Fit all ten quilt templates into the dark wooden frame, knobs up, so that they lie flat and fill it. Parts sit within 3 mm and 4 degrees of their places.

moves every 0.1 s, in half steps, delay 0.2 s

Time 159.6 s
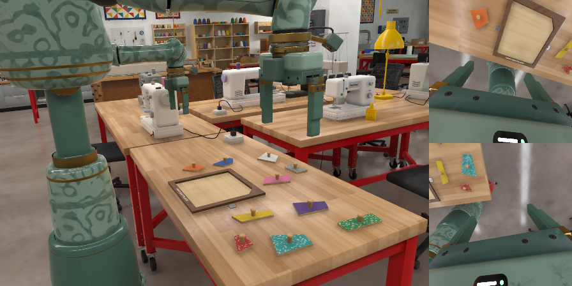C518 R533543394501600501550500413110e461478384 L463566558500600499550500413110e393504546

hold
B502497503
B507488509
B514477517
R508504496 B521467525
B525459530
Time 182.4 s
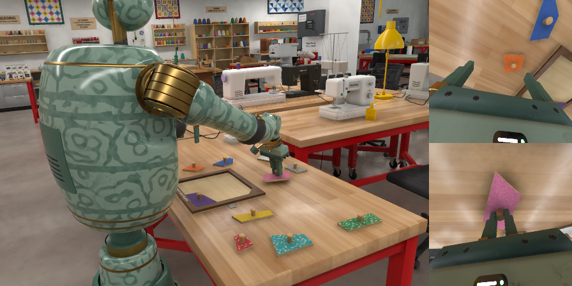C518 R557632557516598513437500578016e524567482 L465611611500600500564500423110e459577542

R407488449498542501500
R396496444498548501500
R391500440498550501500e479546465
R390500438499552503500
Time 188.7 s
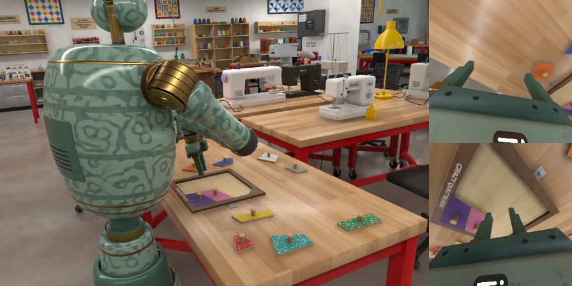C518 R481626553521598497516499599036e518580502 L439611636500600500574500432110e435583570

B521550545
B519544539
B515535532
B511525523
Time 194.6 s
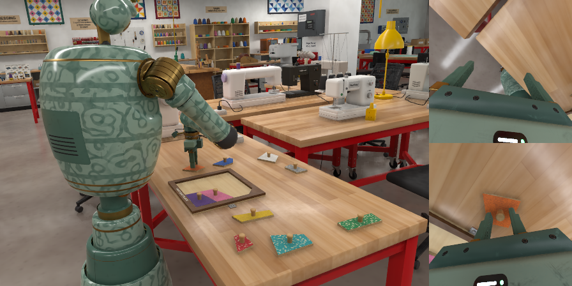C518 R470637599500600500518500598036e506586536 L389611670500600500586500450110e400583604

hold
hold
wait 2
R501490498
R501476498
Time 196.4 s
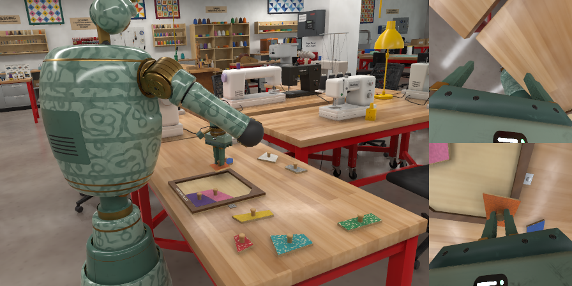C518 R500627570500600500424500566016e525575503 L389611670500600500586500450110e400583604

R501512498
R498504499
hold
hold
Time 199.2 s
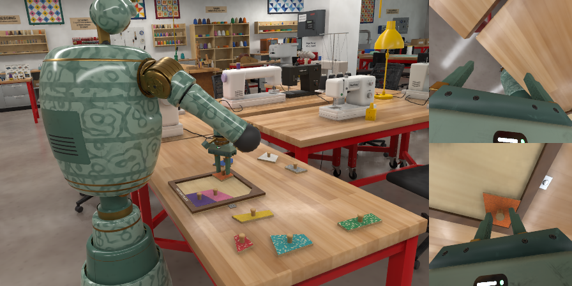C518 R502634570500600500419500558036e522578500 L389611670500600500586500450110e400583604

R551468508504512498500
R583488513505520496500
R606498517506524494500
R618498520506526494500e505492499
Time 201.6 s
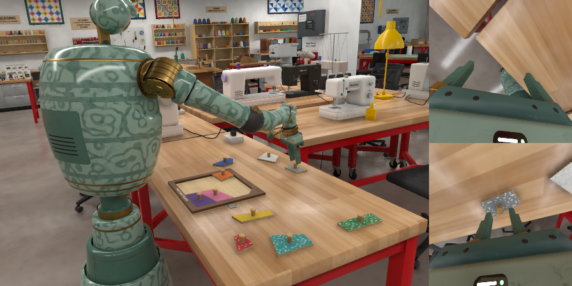C518 R581632583520598507467500594036e527569522 L389611670500600500586500450110e400583604

R498512499
hold
hold
R498498499500500500464
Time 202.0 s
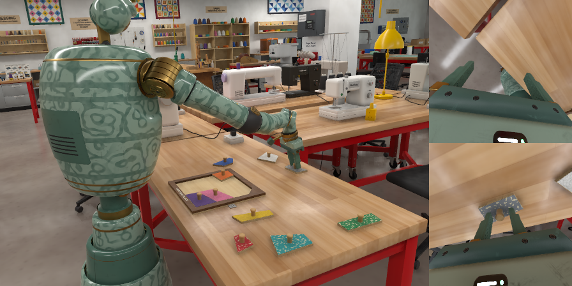C518 R581636583520598507467500594036e525570524 L389611670500600500586500450110e400583604

hold
hold
hold
hold
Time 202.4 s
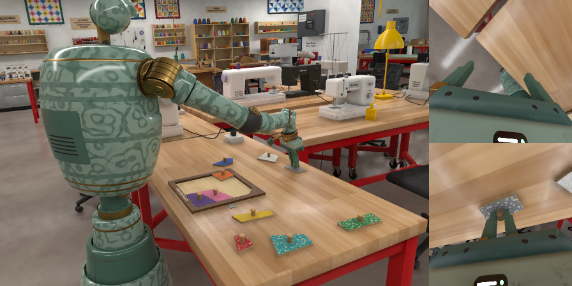C518 R581636583520598507467500594016e525570524 L389611670500600500586500450110e400583604

hold
R501490498
R500476500500502500500
R492454498500508500500
R481440493500520500500
R453450485500548500500
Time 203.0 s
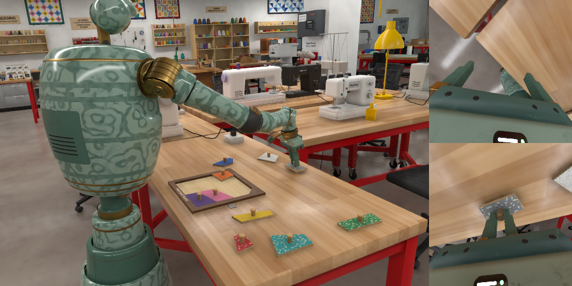C518 R581633583520598506468500595016e526569523 L389611670500600500586500450110e400583604

R425470478500576500500
R405488473499594502500
R397496471499602502500
R394500471499606502500
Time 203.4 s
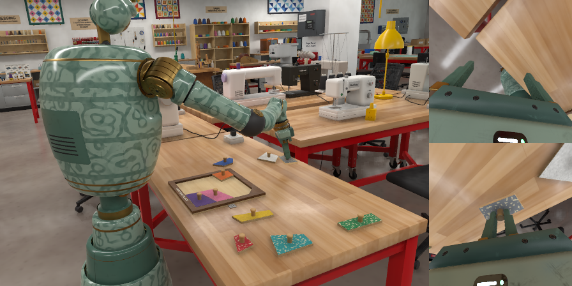C518 R569624580522598499508499600016e527570515 L389611670500600500586500450110e400583604

R392500470499606502500
R390500471499608502500
R387500472499608502500
R384500472499612502500
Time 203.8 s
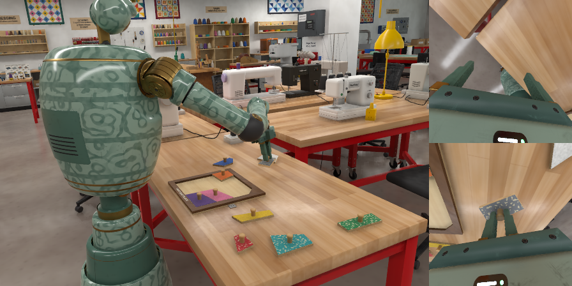C518 R547624574515598485575499566016e526573511 L389611670500600500586500450110e400583604

R382500473499614502500
R379500474501616503500
R377500473501618503500e504492472
R379500474501616503500e499500469
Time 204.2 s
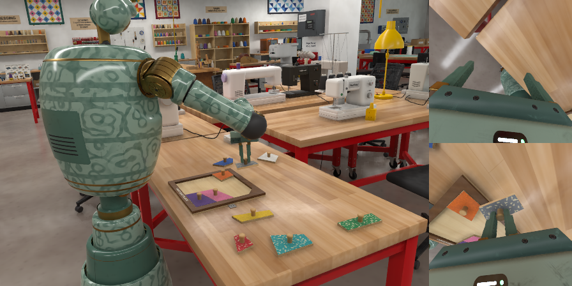C518 R523624568500598480600499491016e528570508 L389611670500600500586500450110e400583604

R381500475501614503500e497502468
R395508481501600503500e494508471
R418522485500578504500e487518474
R448530491501550503500
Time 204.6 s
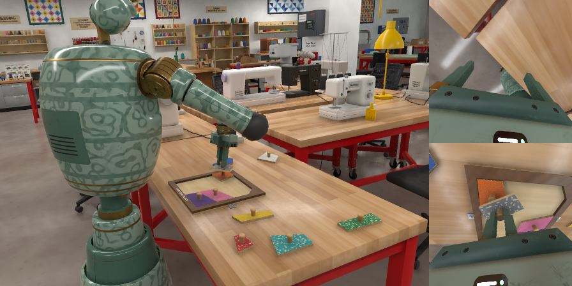C518 R498625563485598487561499421016e528569501 L389611670500600500586500450110e400583604

R475528495502524501500
R492518498500508500500
R498508499
hold
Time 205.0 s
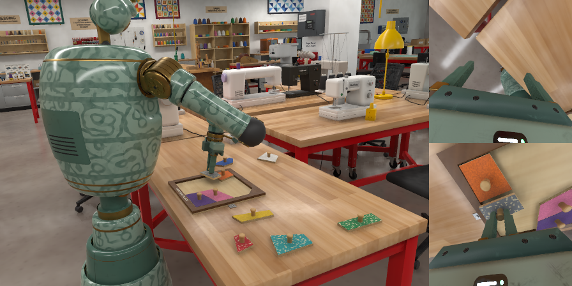C518 R489630561481598493534500406016e525573498 L389611670500600500586500450110e400583604

hold
hold
R501504498502500501500
R499508497
R499510497
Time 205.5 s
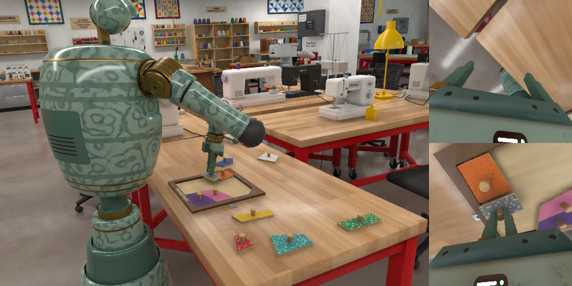C518 R489631561481598493534500406016e525573498 L389611670500600500586500450110e400583604

R498510499
R500510500
R500510500
R500508500
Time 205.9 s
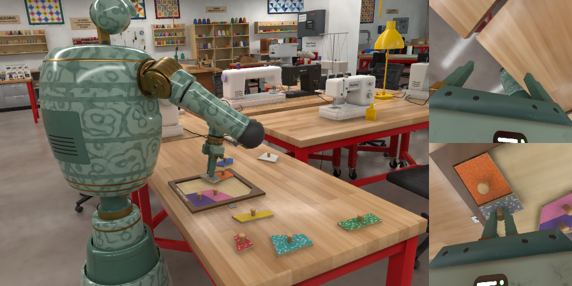C518 R489633561480598493534500406016e524574497 L389611670500600500586500450110e400583604

R501506503
R501504503
hold
R500500500500500500500
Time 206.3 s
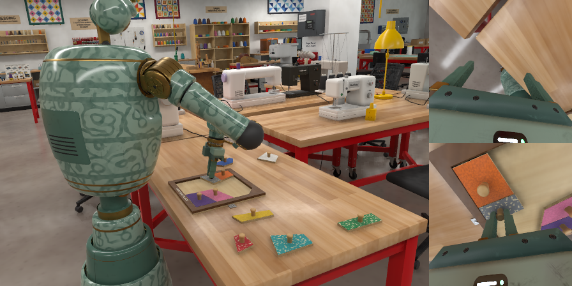C518 R489635561480598493534500406016e524575497 L389611670500600500586500450110e400583604

hold
hold
R501500498500500500520
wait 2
R500500500
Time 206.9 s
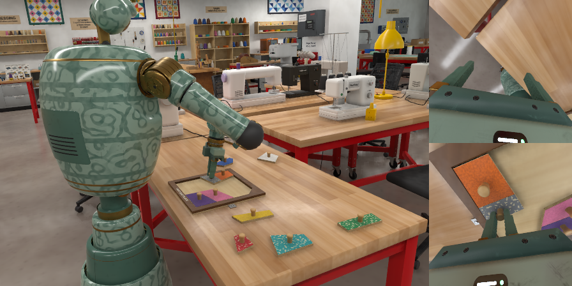C518 R489635561480598494534501406031e524575497 L389611670500600500586500450110e400583604

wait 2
R500488500
R499476497
R502464492500502500500
R509460480500508500500
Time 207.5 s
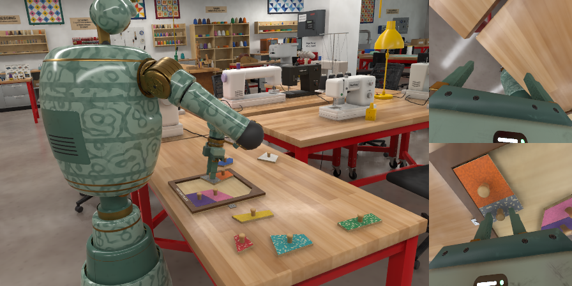C518 R489634561480598493534501406036e524575497 L389611670500600500586500450110e400583604

R526472450499518497500
R540490419500528496500
R548500396500536496500
R555500384501540494500
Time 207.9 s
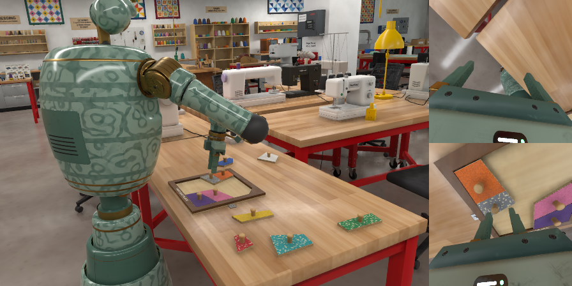C518 R492628556480598495527500404036e527568491 L389611670500600500586500450110e400583604

R559498382501542494500
R558498383500542493500
R556498382499542495500
R557498381499542495500
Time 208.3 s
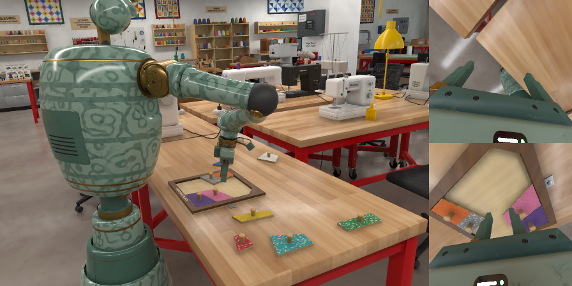C518 R503628533484599501499500400036e531539472 L389611670500600500586500450110e400583604

R560498380499542495500
R558498379499542495500
R558498379497544494500
R555500384496542495500
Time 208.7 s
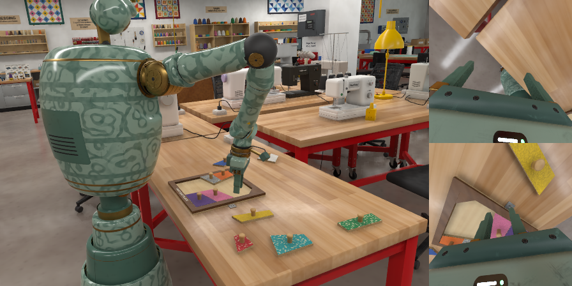C518 R516628508489599504469500405036e529509473 L389611670500600500586500450110e400583604

R544500403497534498500
R537500424498526496500
R533498438498522496500
R534498434498524496500
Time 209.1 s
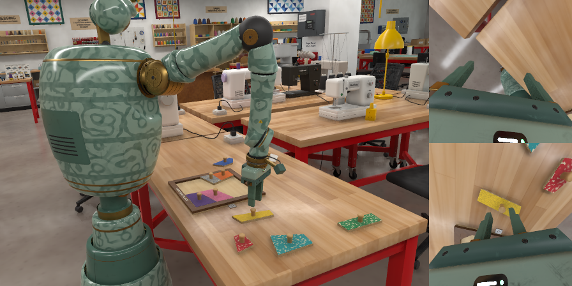C518 R527628484494600504442500418036e528501477 L389611669500600500586500450110e400583604

R542500411495532497500
R551500391496538495500e520538525
R550500390496538495500
R542498407495532497500
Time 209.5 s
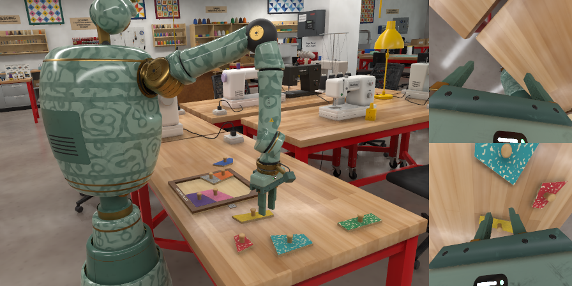C518 R535628469497600503428500431036e532503487 L389611670500600500586500450110e400583604

R530498436497522498500
R515500467498512499500
R505500487
hold
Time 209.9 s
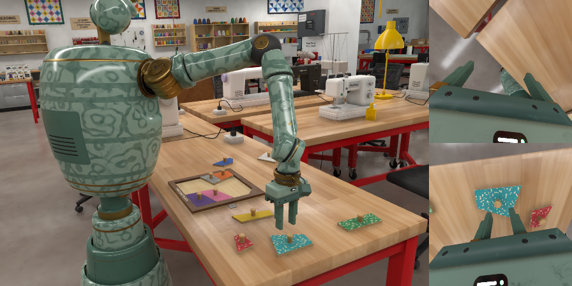C518 R544628450499600500414500449036e535512487 L389611670500600500586500450110e400583604

hold
R499500502
hold
hold
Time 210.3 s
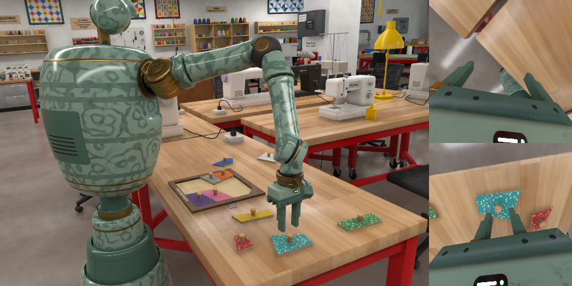C518 R545628448499600500413500451036e535513487 L389611670500600500586500450110e400583604

R501500503
hold
hold
R500500500
R503508499
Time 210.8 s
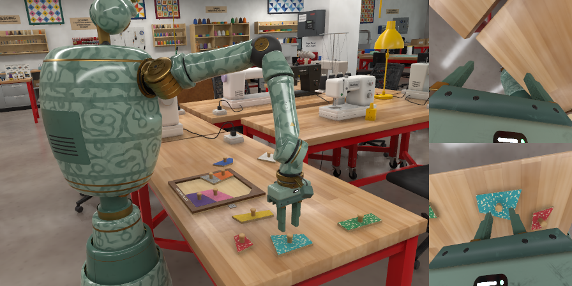C518 R545628449499600500413500451036e535513487 L389611670500600500586500450110e400583604

R504520500
R504532500
R503538499
R501534498
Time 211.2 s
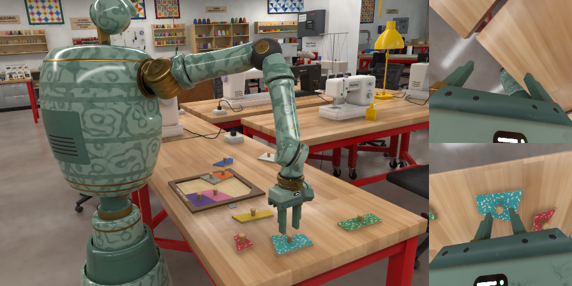C518 R546631449499600500413500451036e535514486 L389611670500600500586500450110e400583604

R500524500499500497500
R500512500
hold
hold
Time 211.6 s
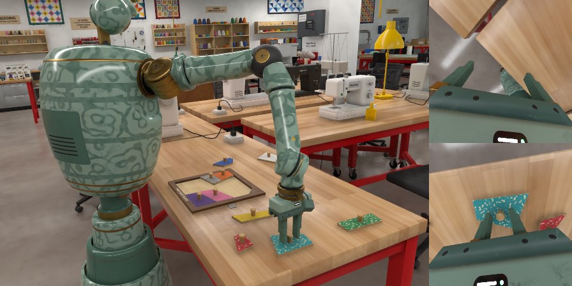C518 R546637449500600500413500451036e535519482 L389611670500600500586500450110e400583604

R500498500500500500464
hold
hold
hold
hold
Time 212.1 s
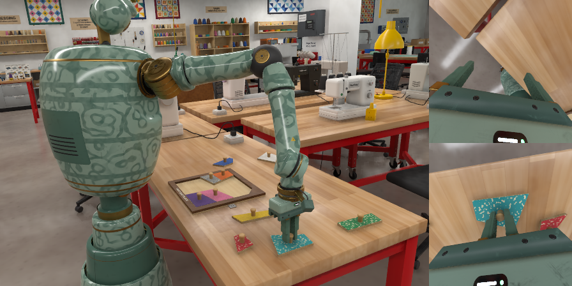C518 R546637449500600500413500451017e535519482 L389611670500600500586500450110e400583604

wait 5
R498490499
R498476499
R498454508500492500500
R491440520500480500500
R481448549502454501500
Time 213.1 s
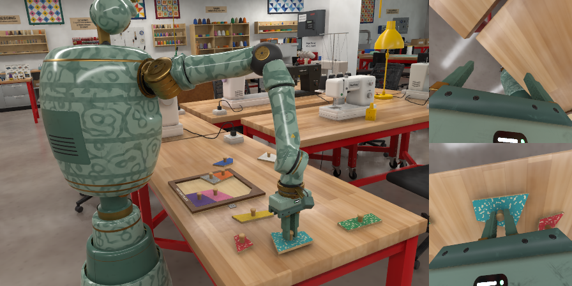C518 R546634449500600500413500450017e535518483 L389611670500600500586500450110e400583604

R471468578501426503500
R464486599499404502500
R459496610500392500500
R456500616502388501500
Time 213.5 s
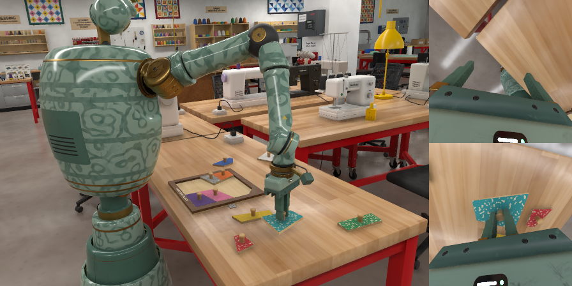C518 R542625461500600499440500420017e533505489 L389611670500600500586500450110e400583604

R455500615501388503500
R456500616501386503500
R458500617500388500500
R458500617500388500500e522514543
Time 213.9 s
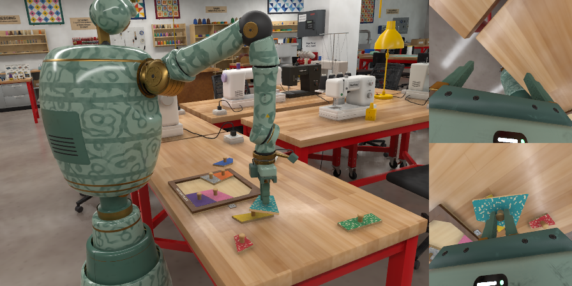C518 R532625485500600500518500402016e527498480 L389611669500600500586500450110e400583604

R458498617502388501500e527514566
R456498616502388501500e526514582
R458498617502390501500e522512598
R460498618502390501500e512508623
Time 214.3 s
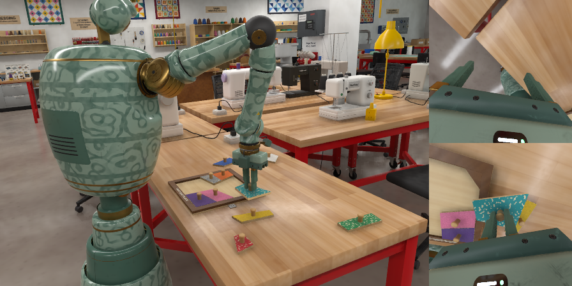C518 R523625509500600499585500448017e531500488 L389611670500600500586500450110e400583604

R457498618502388501500
R455498617502390501500e488500634
R457502611502396501500e484512604
R467514589502416501500e491526571
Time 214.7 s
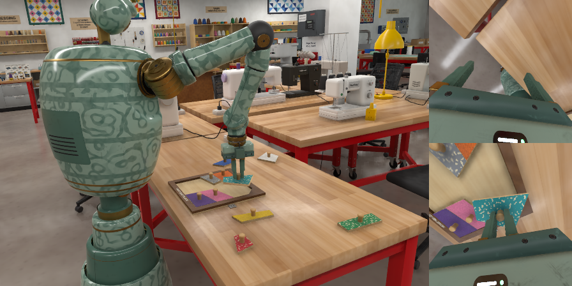C518 R515625534500600499596500527017e534502513 L389611670500600500586500450110e400583604

R479526564502438501500e498540543
R491528536502466501500e506536517
R499524513e509530501
R501510503e508518491
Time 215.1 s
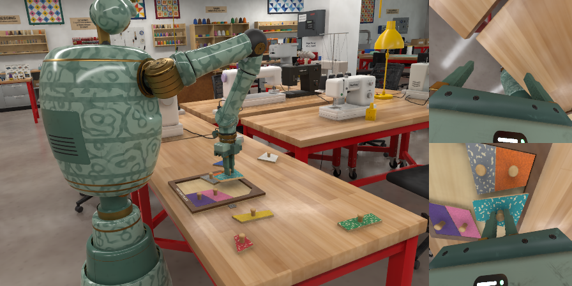C518 R508629550500600499566501575017e532507531 L389611670500600500586500450110e400583604

Re504510493
hold
hold
R501504498
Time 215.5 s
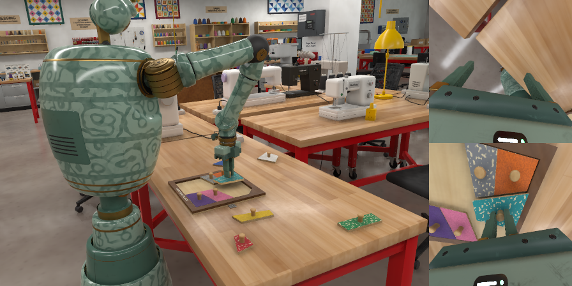C518 R508631551500600500565500576017e533512531 L389611670500600500586500450110e400583604

R501508498e509514489
R501510498e510520483
R501510498e509516484
R502510501
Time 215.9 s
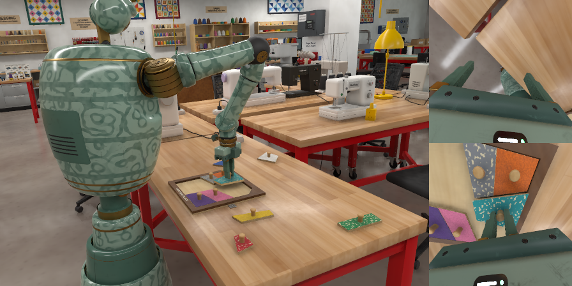C518 R508632551500600500565500576017e534513530 L389611670500600500586500450110e400583604

R500510500
R499510502
R501506503
R501502503
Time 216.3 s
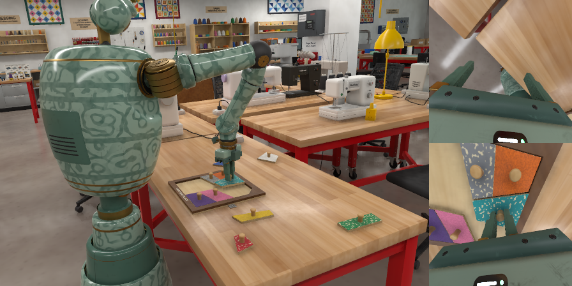C518 R508635551500600500565500576017e535516529 L389611670500600500586500450110e400583604

R499502502
R499502502501500498500
hold
hold
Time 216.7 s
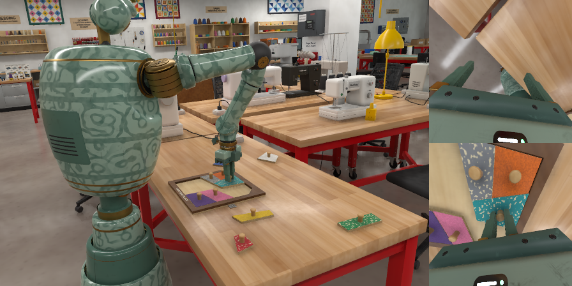C518 R508636552500600500565500576017e535517530 L389611670500600500586500450110e400583604

R500500500500500500520
hold
hold
hold
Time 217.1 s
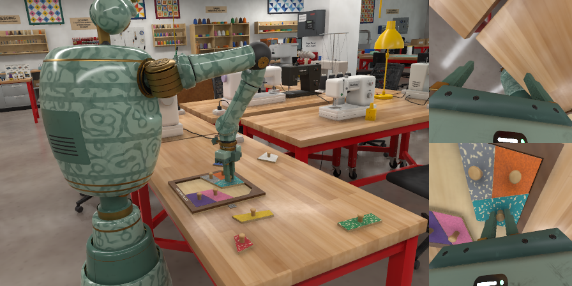C518 R508636552500600500565500576034e535517530 L389611670500600500586500450110e400583604

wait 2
R501498498
R507496500501502498500
R521490500502504497500
R537484500504508493500e507490467
R551478499505512491500e510484455
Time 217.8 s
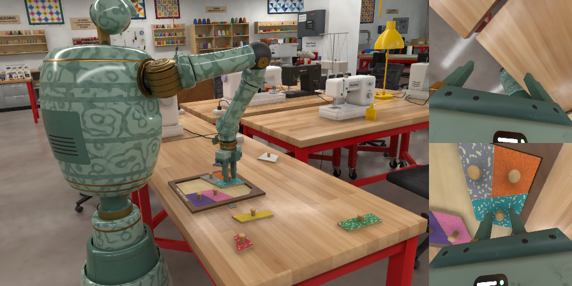C518 R509636552501600500565499576037e535517529 L389611670500600500586500450110e400583604

R564472498507516488500e507482448
R570468494507520488500e506478441
R573464489507524488500e506484425
R574460487510526487500e504490412
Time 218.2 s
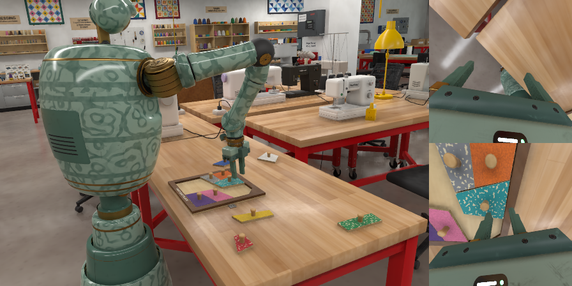C518 R519631552507600504571493570037e536514521 L389611670500600500586500450110e399583604

R573462482510528490500e501498406
R568466479511530493500e497506406
R557470477514532496500e491518403
R544478479514532499500e488536401
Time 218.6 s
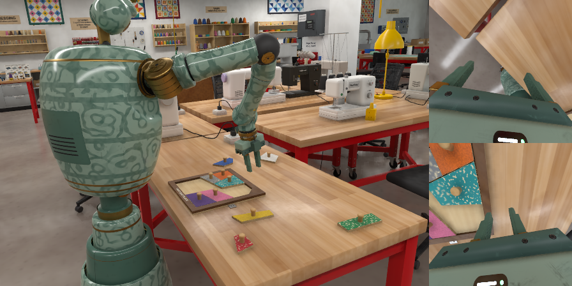C518 R534623550515598508582483555037e537511503 L389611670500600500586500450110e400583604

R532488484514532504500e485554406
R523500488514530508500e481568420
R514514492510528510500e482582434
R503526499506526513500e480594451
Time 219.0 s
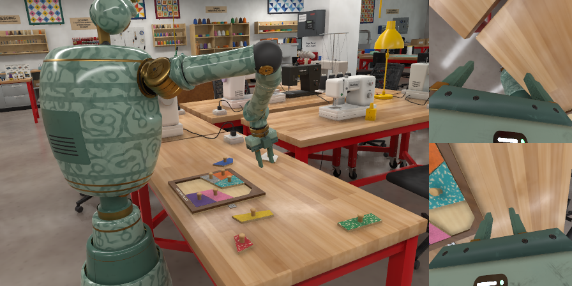C518 R544619546518597515592478532037e535518482 L389611670500600500586500450110e400583604

R493538508504524516500e479604472
R484544521502518517500e484604495
R468546539499510518500e488604521
R456546553495506520500e490600541
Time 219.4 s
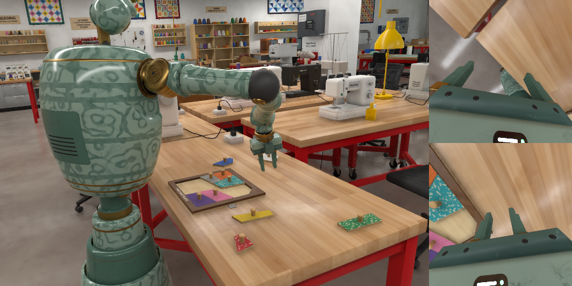C518 R546624545511598517598487512037e531537471 L389611670500600500586500450110e400583604

R448536574495498520500e493590561
R438526587496490519500e493582577
R435512596496482514500e494568591
R434500603496476511500e495552601
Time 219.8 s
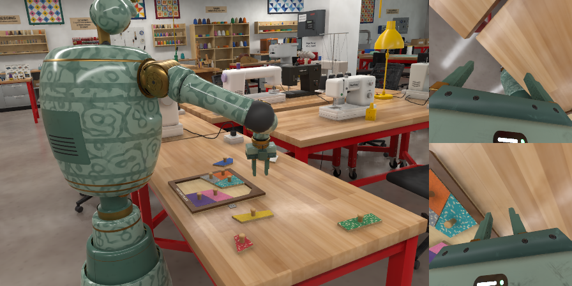C518 R537633556497599515600502508037e528559479 L389611670500600500586500450110e400583604

R435486605496472507500e495536608
R437476605496470502500e494522610
R442466596497470498500e494508607
R448460590496470495500e491498603
